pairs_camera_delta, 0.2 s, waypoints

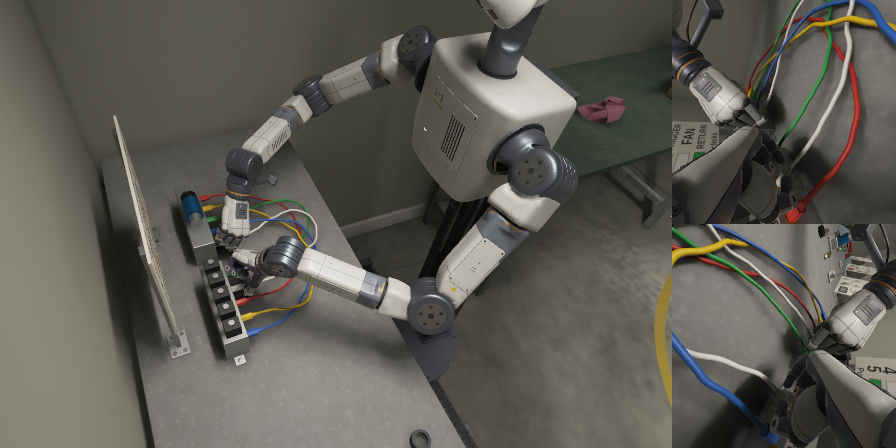R -297 46 1212, -61 56 56, 39 83 -40, 8, tips 17 30 107, 18 64 108, 7 43 74, -10 40 66, -21 39 60. L -236 154 1130, -50 76 42, 43 64 -64, 8, tips 18 -31 107, 18 -64 108, 6 -44 74, -10 -40 66, -21 -39 60. Base. Camera 1026, 9 -64 -76

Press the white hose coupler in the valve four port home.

R: position x=-1 y=+6 z=+8 rotation rx=-0.6 ry=+0.1 rz=-0.2 grip=-4 thumb thumb_x=+0 thumb_y=+2 thumb_z=+0 index index_x=+0 index_y=-5 index_z=+0 middle middle_x=+0 middle_y=-1 middle_z=+0 ring ring_x=+0 ring_y=+0 ring_z=+0 little little_x=+0 little_y=+0 little_z=+0 | L: position x=-1 y=+6 z=+8 rotation rx=+0.5 ry=+0.3 rz=+0.1 grip=-4 thumb thumb_x=+0 thumb_y=-2 thumb_z=-1 index index_x=+0 index_y=+5 index_z=+0 middle middle_x=+0 middle_y=+0 middle_z=+0 ring ring_x=+0 ring_y=+0 ring_z=+0 little little_x=+0 little_y=+0 little_z=+0 | base forward=+0 left=+0 turn_left=+0.0
